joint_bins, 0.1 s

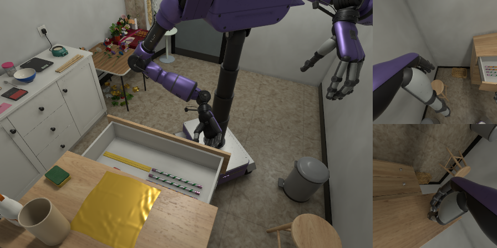R joints -26 30 -41 111 -65 -60 -30, 407 -408 58, 69 -72 -7, 48 53 -71, 29, tips 26 52 218, 37 106 219, 6 108 219, -22 102 213, -49 107 192. L joints 78 33 -68 129 57 -90 83, 600 38 565, -7 -23 -97, -98 18 2, 168, tips 26 19 216, 37 -182 218, 7 -183 219, -22 -184 213, -49 -181 180. Torso joints 727. Camera 1113 -851 1118, -63 31 -72, 41 91 4

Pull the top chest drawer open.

128 128 128 128 128 128 128 63 128 126 128 128 130 128 128 130 128 128 133 128 128 132 128 128 128 128 128 128 128 128 255 128 128 128 128 128 128 128 128 128 128 128 128 128 128 128 128
